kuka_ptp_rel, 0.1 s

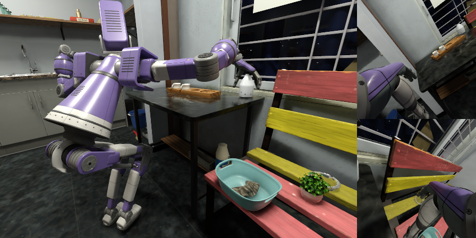R joints 109 93 -52 95 -124 100 -104, 433 -620 416, 1 1 -100, 14 -99 -1, 96, tips 15 -12 123, 21 105 125, 4 106 125, -13 107 121. L joints 25 60 85 111 107 -108 -17, 319 465 503, 31 -15 -94, -85 40 -34, 88, tips 15 5 125, 21 -98 126, 4 -98 125, -12 -99 122. Torso joints 198. Base. Camera -511 -732 551, 82 47 -33, 48 -87 -3

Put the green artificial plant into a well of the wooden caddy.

R: PTP_REL {A1 -0.04, A2 -0.02, A3 -0.05, A4 -0.16, A5 0.01, A6 -0.14, A7 -0.07}
L: PTP_REL {A1 0.00, A2 0.04, A3 -0.02, A4 0.14, A5 0.02, A6 0.05, A7 0.13}
L: GRIP(88.9)
SET_base({forward -0.7, left -15.1, turn_left -1.14})
